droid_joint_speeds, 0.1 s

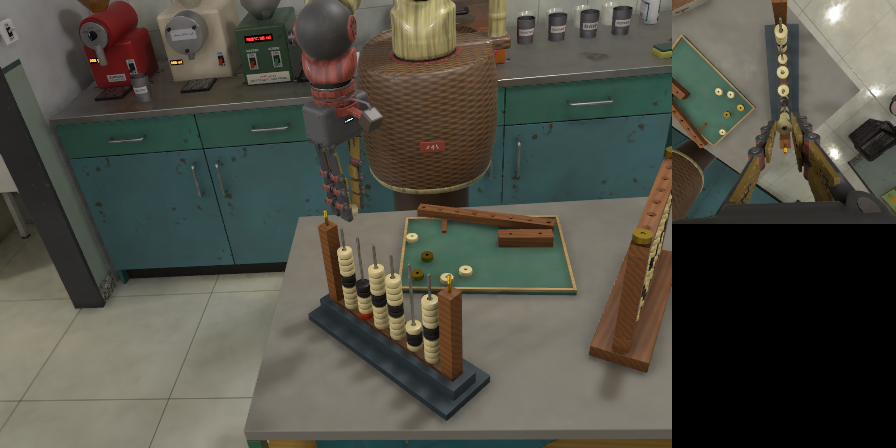R joints 14 38 16 70 0 56 122, 726 -168 286, -1 0 -100, 70 -72 -1, 24. Torso joints 417. Base. Camera 1549 -78 781, -83 -12 -54, -6 99 -12

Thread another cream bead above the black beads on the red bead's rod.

[-0.06, 0.17, 0.02, -0.11, 0.00, -0.07, 0.06, 0.86, 0.000, 0.000, 0.000, 0.00]
